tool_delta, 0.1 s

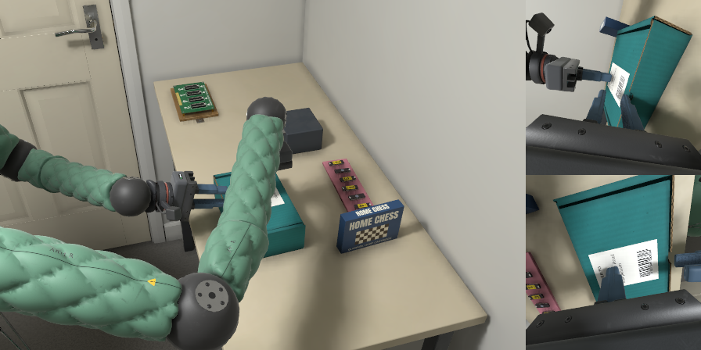R 11 849 994, 0 100 0, -95 0 -32, 0. L -94 839 962, 92 26 30, -25 96 -8, 27. Base. Camera 944, 0 63 78, 100 0 0

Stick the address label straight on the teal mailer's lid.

R501521502 L502492468501500500518
